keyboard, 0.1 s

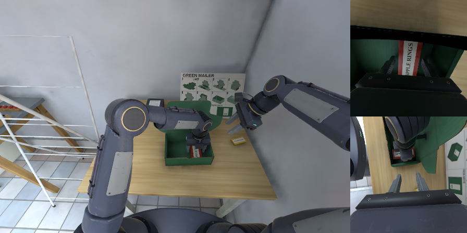R 236 409 368, -37 92 15, 4 -14 99, 40. L 111 606 378, 0 100 0, 100 0 3, 72. Base. Camera 1430, 0 69 73, 100 0 0

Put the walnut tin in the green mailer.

L> r15 s1
